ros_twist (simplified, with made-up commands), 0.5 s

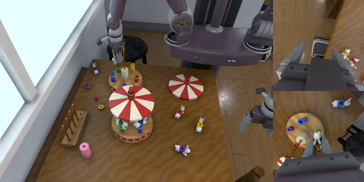R 110 -492 123, 0 0 -100, -72 -69 0, 24. L 467 144 127, 0 0 -100, 0 -100 0, 94. Base. Camera 982 -248 829, -67 -11 -73, -16 99 0

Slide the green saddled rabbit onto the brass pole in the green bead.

right_twist: {linear: {x: -0.001, y: 0.000, z: -0.047}, angular: {x: 0.00, y: 0.00, z: 0.00}}
right_gripper: {position: 0.000}
left_twist: {linear: {x: 0.000, y: 0.000, z: 0.000}, angular: {x: 0.00, y: 0.00, z: 0.00}}
left_gripper: {position: 0.094}
cmd_vel: {linear: {x: 0.000, y: 0.000}, angular: {z: 0.000}}
